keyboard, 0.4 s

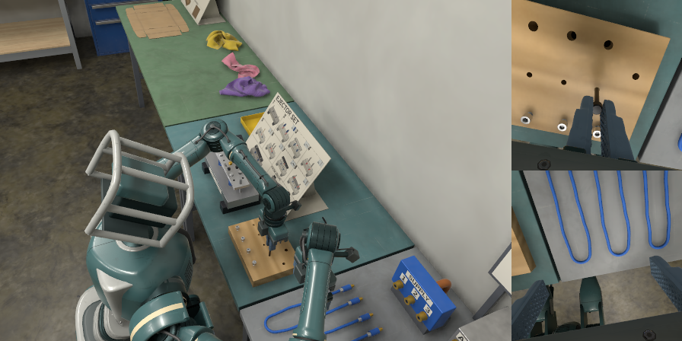R 173 893 532, 0 100 0, 40 0 -92, 110. L 98 1045 781, 0 100 0, 39 0 -92, 10. Base. Camera 1140, 3 68 73, 100 -5 0

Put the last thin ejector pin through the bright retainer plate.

L> a3 r33 w5 x10
